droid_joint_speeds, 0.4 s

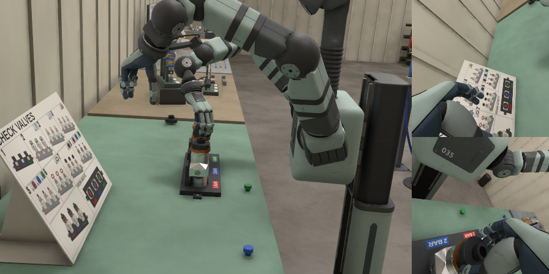R joints 137 21 52 97 18 -65 -107, 399 -23 142, 0 -1 -100, -62 79 0, 46, tips 13 11 104, 18 68 105, 3 70 105, -10 64 102. L joints 162 36 28 65 59 -61 -90, 503 348 316, -1 0 -100, -82 57 1, 66, tips 13 0 105, 20 -79 106, 5 -78 106, -8 -34 55. Torso joints 622. Base. Camera 257 1372 547, 9 -95 -29, -99 -11 5

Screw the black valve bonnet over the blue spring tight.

[0.20, 0.44, 0.23, 0.78, 0.36, 1.45, 1.68, 0.61, 0.000, 0.000, 0.000, 0.000, 0.000, 0.000, 0.000, 0.000, 0.000, 0.000, -0.004, 0.000, -0.01, 0.00, 0.00, -0.01, 0.00, -0.01, 0.00, 0.18, 0.000, 0.000, 0.000, 0.000, 0.000, 0.000, 0.000, 0.000, 0.000, 0.000, 0.000, 0.000, -0.001, 0.000, 0.000, 0.000]
